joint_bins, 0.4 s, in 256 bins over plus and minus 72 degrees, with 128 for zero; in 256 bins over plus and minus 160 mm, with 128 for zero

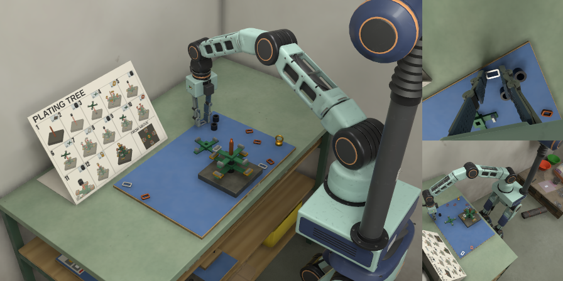R joints 19 65 9 54 -10 61 5, 673 -168 35, 0 0 -100, -26 -97 0, 29. Torso joints 378. Base. Camera -315 1052 1156, 48 -62 -61, -79 -61 0

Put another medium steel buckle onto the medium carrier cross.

129 127 129 128 127 129 129 41 128 128 128 128
